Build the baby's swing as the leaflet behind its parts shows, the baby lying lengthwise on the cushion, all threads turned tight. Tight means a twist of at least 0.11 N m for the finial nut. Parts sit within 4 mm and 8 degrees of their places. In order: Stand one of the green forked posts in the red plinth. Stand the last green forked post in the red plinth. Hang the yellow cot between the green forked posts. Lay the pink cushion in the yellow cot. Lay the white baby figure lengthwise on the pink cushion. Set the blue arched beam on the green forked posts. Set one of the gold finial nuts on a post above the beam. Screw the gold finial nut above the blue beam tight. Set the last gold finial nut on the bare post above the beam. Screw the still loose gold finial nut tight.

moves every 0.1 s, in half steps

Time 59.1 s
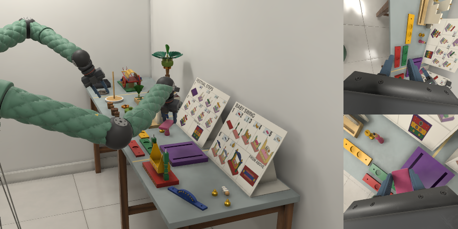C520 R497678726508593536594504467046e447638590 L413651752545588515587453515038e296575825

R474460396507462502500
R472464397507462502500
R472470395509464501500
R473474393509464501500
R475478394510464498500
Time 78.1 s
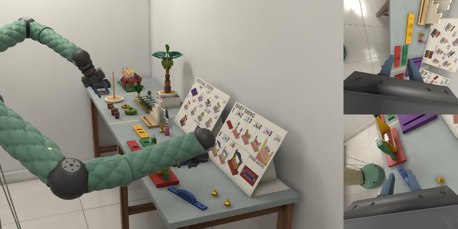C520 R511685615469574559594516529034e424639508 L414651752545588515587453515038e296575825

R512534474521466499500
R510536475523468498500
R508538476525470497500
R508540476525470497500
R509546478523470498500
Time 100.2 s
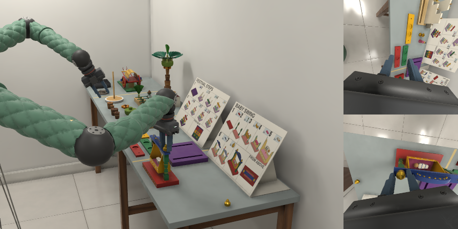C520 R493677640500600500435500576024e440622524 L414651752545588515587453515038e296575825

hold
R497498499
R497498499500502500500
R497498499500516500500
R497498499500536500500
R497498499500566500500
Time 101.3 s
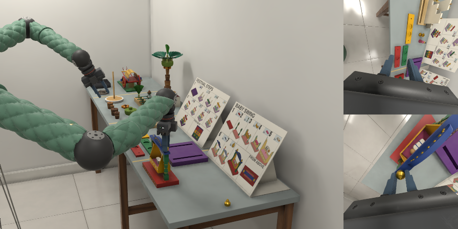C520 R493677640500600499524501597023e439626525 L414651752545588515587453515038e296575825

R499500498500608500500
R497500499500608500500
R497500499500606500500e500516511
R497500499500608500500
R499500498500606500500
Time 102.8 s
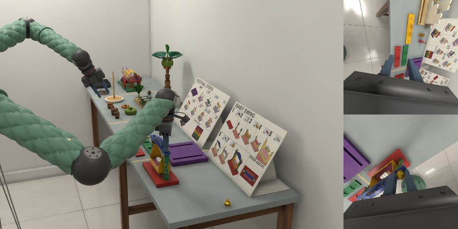C520 R493677640500600500484500401023e435640528 L414651752545588515587453515038e296575825

R497500499500606500500
R497500499500606500500
R499500498500606500500
R499500498500608500500
R499500498500604500500
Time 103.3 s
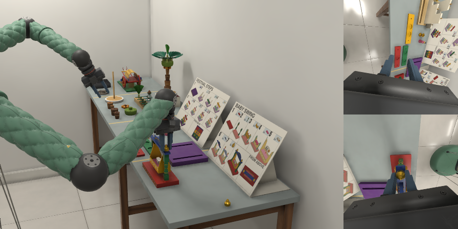C520 R493677640500600500409500458023e433646530 L414651752545588515587453515038e296575825

R497500499500582500500
R497500499500554500510
R497500499500526500508
R497500499500510500500
hold
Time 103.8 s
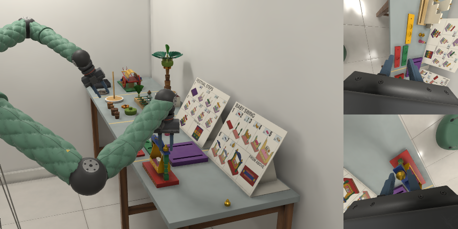C520 R493678640500600500400500501031e432650532 L414651752545588515587453515038e296575825

hold
hold
hold
R499496498500482500500
R499496498500462500500
R499496498500432500500
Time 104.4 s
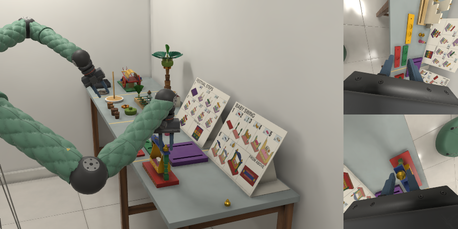C520 R493678640500600500402500483031e433649532 L414651752545588515587453515038e296575825

R497498499500408500500
R497496499500396500500
R497496499502394499500
R499496498502394499500
R499496498500394500500
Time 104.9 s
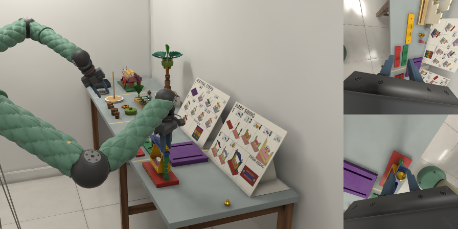C520 R493678640500600500450500414031e435642529 L414651752545588515587453515038e296575825

R497496499500394500500
R497496499500394500500
R497496499500392500500
R500496500502394499500
R499498498502392499500
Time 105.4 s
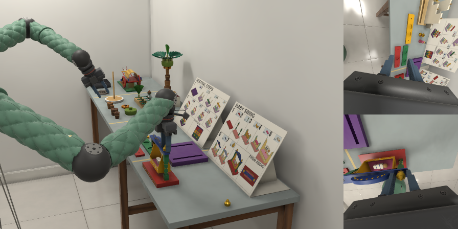C520 R493678640500600500552500415031e436636527 L414651752545588515587453515038e296575825

R497498499500392500500
R497496499500394500500
R497496499500392500500
R497496499500394500500
R498496501500392500500
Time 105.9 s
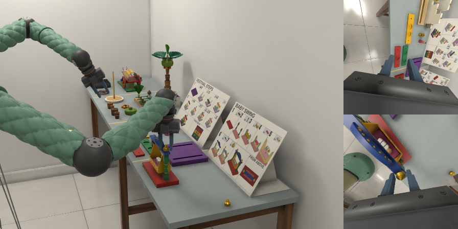C520 R493677640500600500599500487031e438631526 L414651752545588515587453515038e296575825

R497498499500394500500
R499496498500392500500
R499496498500392500500
R497498499501394502500
R497498499501392502500
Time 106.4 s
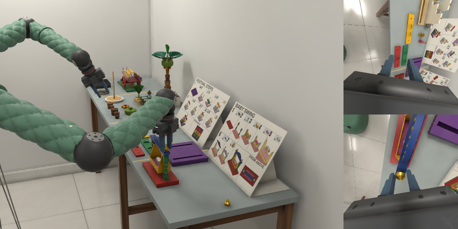C520 R493678640500600500558500581031e439627525 L414651752545588515587453515038e296575825

R499496498502392499500
R497498499502394499500
R497496499500392500500
R498496501500394500500
R498496501500396500500
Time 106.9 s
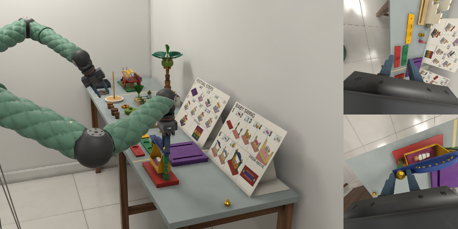C520 R493677640500600500465500594031e439623525 L414651752545588515587453515038e296575825

R497498499500418500500
R497498499500448500500
R497496499500474500500
hold
hold
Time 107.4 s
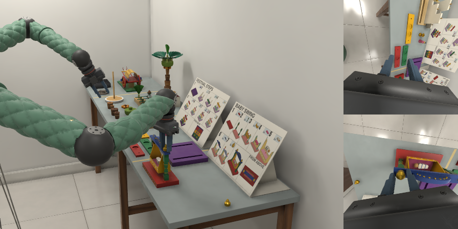C520 R493677640500600500436500577031e440621524 L414651752545588515587453515038e296575825

R499498498500502500469
hold
hold
hold
R498496501500502500500
R498496501500516500500
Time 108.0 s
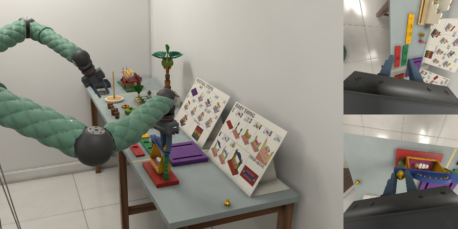C520 R493678639499600500437500577023e440622525 L414651752545588515587453515038e296575825

R497496499500536500500
R497498499502566499500
R497498499502592499500
R497498499500606500500
R498498501500606500500
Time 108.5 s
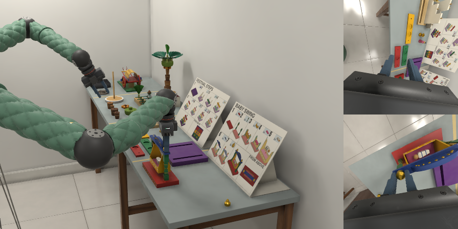C520 R493678639500600500496500600023e439624525 L414651752545588515587453515038e296575825

R498498501500608500500
R498500501500606500500
R497500499502610499500
R497500499501608497500
R499500498500606500500
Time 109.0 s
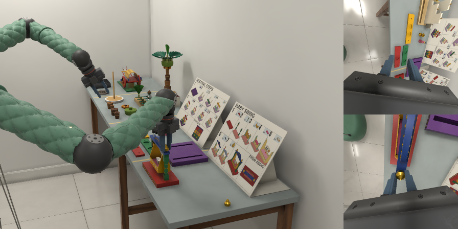C520 R493678640500600500581500559023e438628525 L414651752545588515587453515038e296575825

R499500498500608500500
R497500499500608500500e500516511
R497500499499608498500
R497500499500606500500
R497500499500606500500
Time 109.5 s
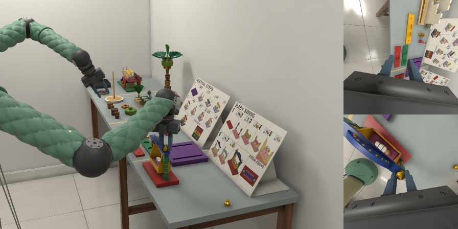C520 R493678640500600500593500465023e437632526 L414651752545588515587453515038e296575825

R497500499500606500500
R497500499500608500500
R497500499500606500500
R497500499500606500500
R498500501500608500500
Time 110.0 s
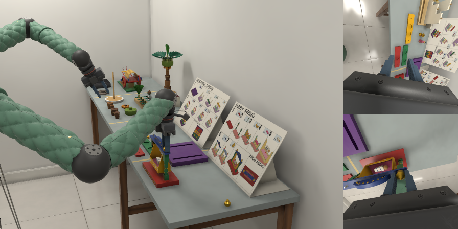C520 R493678640500600500532500405023e436637527 L414651752545588515587453515038e296575825

R499500498500606500500
R499500498500606500500
R497500499500606500500
R497500499500608500500
R497500499500608500500
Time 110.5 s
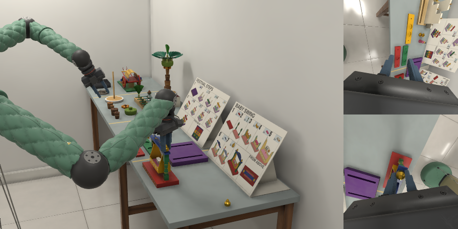C520 R493678640500600500431500428023e434644529 L414651752545588515587453515038e296575825

R497500499500606500500
R499498498500604500500
R499500498500580500500
R497500499500552500510
R497500499500528500509
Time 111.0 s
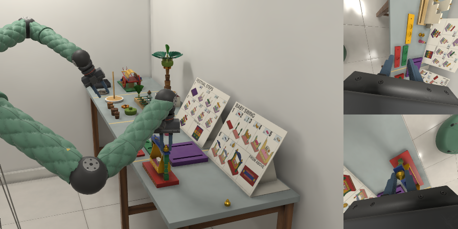C520 R493678640500600500400500497023e432649532 L414651752545588515587453515038e296575825

hold
R499496498500502500500
hold
hold
R497498499
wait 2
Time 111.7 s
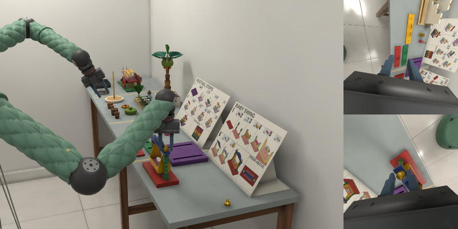C520 R493678640499600500400499502032e432650532 L414651752545588515587453515038e296575825

hold
R497496499500484500500
R497496499500462500500
R499496498499432498500
R499496498502408499500
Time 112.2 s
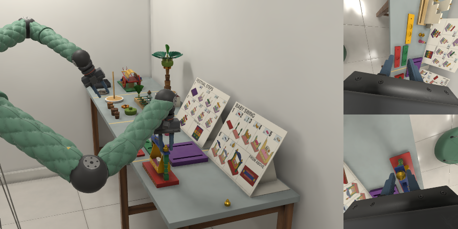C520 R493678640500600500406500466032e433648531 L414651752545588515587453515038e296575825

R497496499502396499500
R497496499500394500500
R499496498500392500500
R499496498500392500500
R497496499500394500500
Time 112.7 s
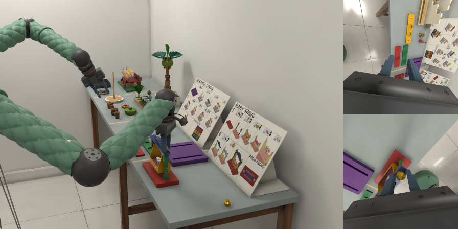C520 R493678639500600500475500403032e435641528 L414651752545588515587453515038e296575825

R497496499500392500500
R497498499502394499500
R497496499502392499500
R499496498500392500500
R500496500500394500500
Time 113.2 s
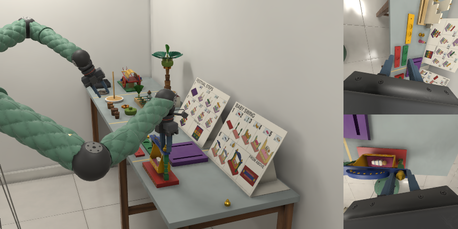C520 R493678640500600500567500426032e437635527 L414651752545588515587453515038e296575825

R498496501500392500500
R497498499500394500500
R497496499500394500500
R497498499500392500500
R497498499500390500500
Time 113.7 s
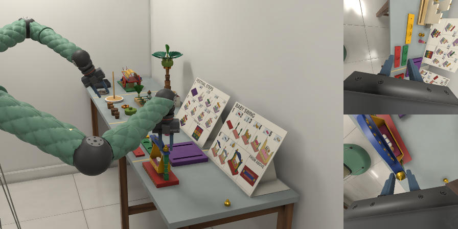C520 R493678640500600500599500515032e438630526 L414651752545588515587453515038e296575825

R499496498500390500500
R499496498501394502500
R497498499501392502500
R497496499502392499500
R497496499502394499500
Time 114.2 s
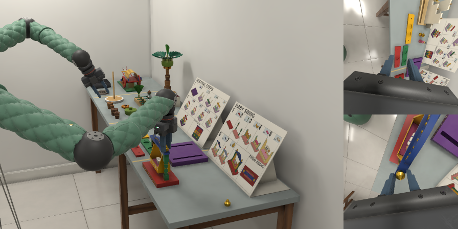C520 R493678639500600500542500591032e439626525 L414651752545588515587453515038e296575825

R497498499500392500500
R498496501500394500500
R498496501500392500500
R499498498500398500500
R499498498500418500500
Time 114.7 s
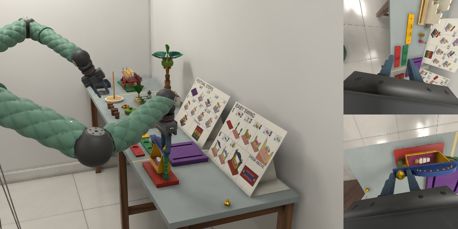C520 R493678640500600500451500587032e440622525 L414651752545588515587453515038e296575825

R497496499500446500500
R497496499500472500500
hold
hold
R498496501500502500469
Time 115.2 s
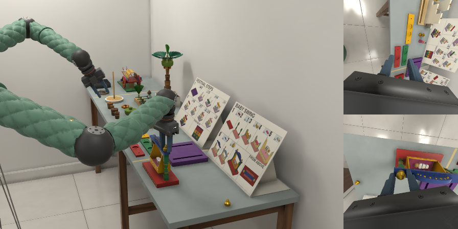C520 R493678639500600500436500577032e440621524 L414651752545588515587453515038e296575825

hold
hold
hold
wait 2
R497498499500502500500
R497498499500516500500
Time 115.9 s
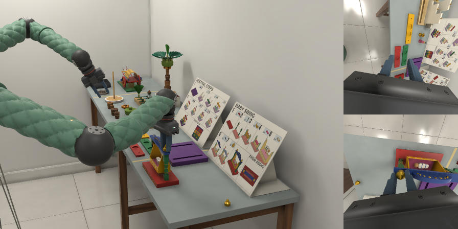C520 R493678640500600500437500578023e440621525 L414651752545588515587453515038e296575825

R497498499500538500500
R497498499500568500500
R497498499500596500500
R497498499500606500500
R497500499500608500500
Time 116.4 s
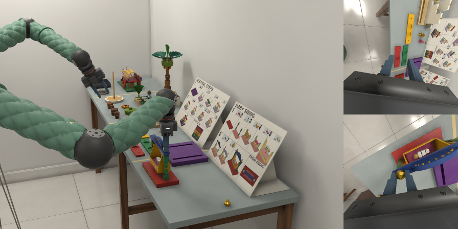C520 R493678640500600500489500599023e439624525 L414651752545588515587453515038e296575825

R497500499500610500500
R497500499500608500500
R497500499500610500500
R497500499500612500500
R499500498500612500500
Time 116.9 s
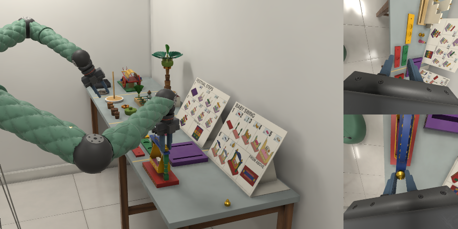C520 R493678640500600500584500554023e438628525 L414651752545588515587453515038e296575825

R499500498500608500500e501516515
R497500499500608500500
R497500499500612500500
R497500499500612500500
R497500499500610500500
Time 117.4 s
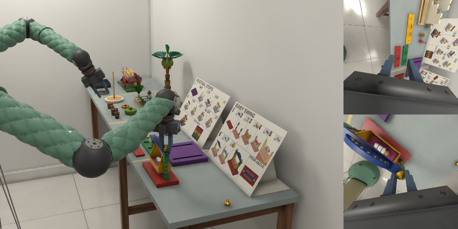C520 R493678639500600500591500458023e437632526 L414651752545588515587453515038e296575825

R498500501500612500500
R498500501500610500500
R497500499500610500500
R497500499500610500500
R499500498500610500500
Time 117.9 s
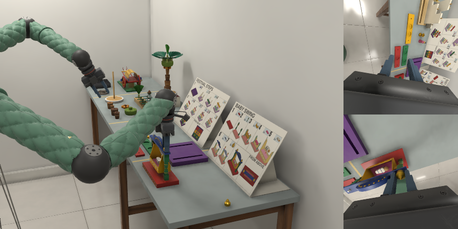C520 R493678640500600500513500401023e436638528 L414651752545588515587453515038e296575825

R499500498500612500500
R497500499500612500500
R497500499500608500500
R498500501500584500500
R498498501500556500500
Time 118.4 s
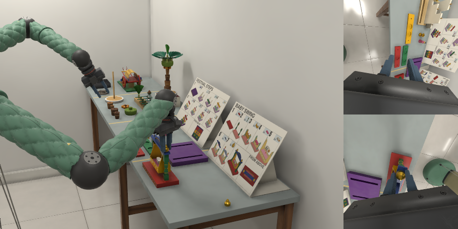C520 R493678640500600500428500430024e434644529 L414651752545588515587453515038e296575825

R499498498500530500500
R499498498
hold
hold
R499498498499536498500
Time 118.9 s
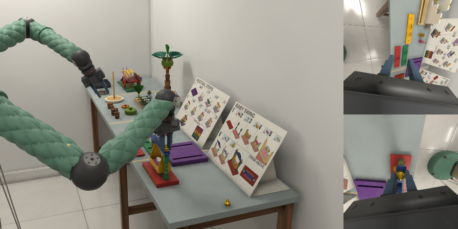C520 R493678640499600500419499442023e434645530 L414651752545588515587453515038e296575825

R499498498499574498500
R497498499500592500500
R497498499502586499500
R497498499500554500500
R497498499500522500500
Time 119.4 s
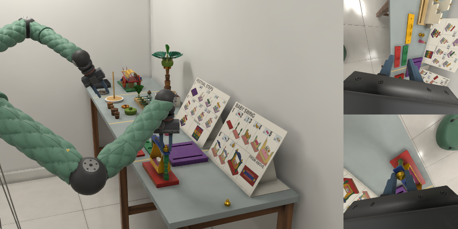C520 R493678640500600500400500502023e432650532 L414651752545588515587453515038e296575825

hold
hold
hold
R499498498500500500511
hold
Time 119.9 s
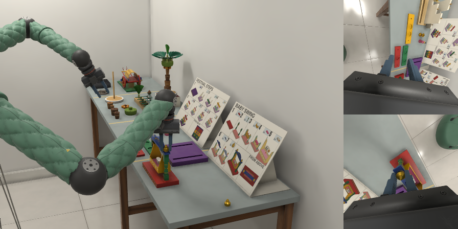C520 R493678640500600500400500502032e432650532 L414651752545588515587453515038e296575825

hold
hold
R497492499
R497478499
R501460497500498500500
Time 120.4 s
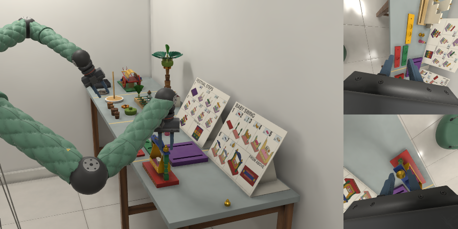C520 R493676640500600500400500502034e433649532 L414651752545588515587453515038e296575825

R507440491500494500500
R523438481500490500504e521454499
R548458463502478499500e520450490
R570488446500468500500
R578508439500464500500
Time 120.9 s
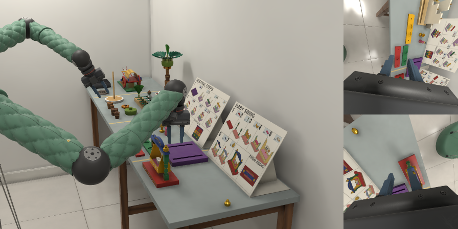C520 R505667631499600500401499484038e436639529 L413651752545588515587453515038e296576825

R578514441500464500500
R576522442499464498500
R573524445501464497500
R572528446501464497500
R572534446500464500500
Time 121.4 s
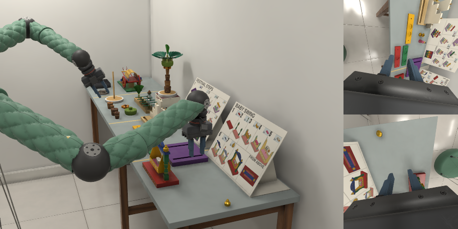C520 R526674616500600500412500452038e436635526 L414651752545588515587453515038e296576825

R568540449500464500500
R567546451499464498500
R565552452499464498500
R564558453499464498500
R557564458501464497500
